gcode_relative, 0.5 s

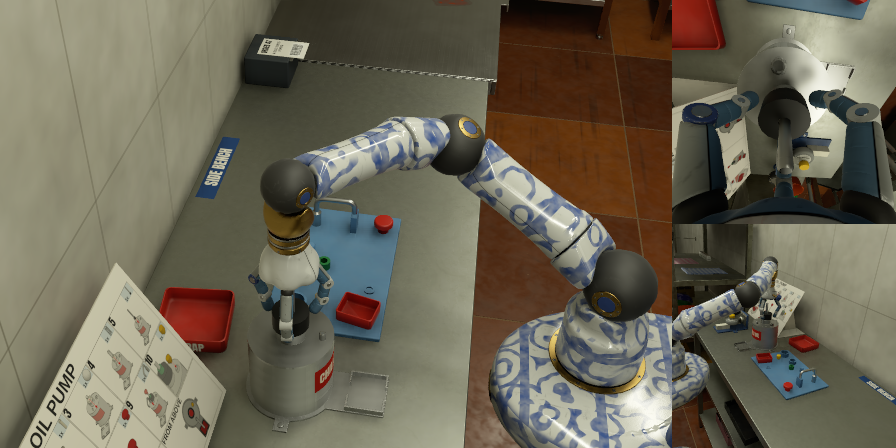R 560 123 169, 0 0 -100, -91 41 0, 65, tips 0 -40 146, 35 20 147, -35 20 146. Base. Camera 374 1039 1159, 10 -75 -65, -99 -15 2

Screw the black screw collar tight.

G91 G1 X-0.1 Y0.2 Z0.6 A0.5 B0.1 C40.3 S53.5
M100 (thumb) 0.0 5.9 0.0
M100 (index) -6.5 -3.0 0.0
M100 (middle) 5.7 -2.8 0.0
